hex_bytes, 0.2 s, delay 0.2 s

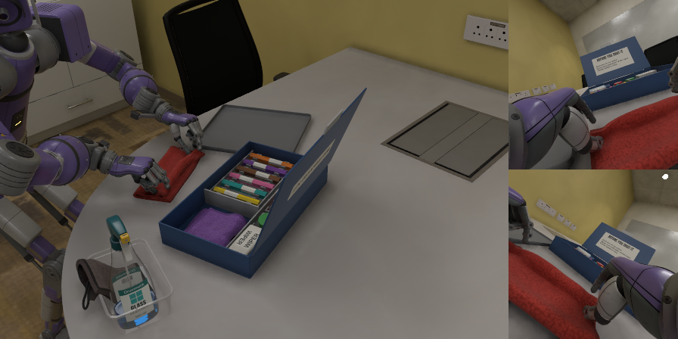R -292 818 1138, 50 86 -3, 85 -50 -17, 17, tips 16 24 123, 15 68 125, 6 44 75, -10 40 66. L -219 817 1332, 35 82 -46, -83 50 26, 16, tips 15 -24 124, 16 -67 126, 6 -43 74, -10 -40 66. Base. Camera 847, -2 56 83, 100 4 0

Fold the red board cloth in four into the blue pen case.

800800800800800800AAA7FA7F98148008008008008008008008008008027FB7FA800800800ADC800800800800800800800800800800800800800800800
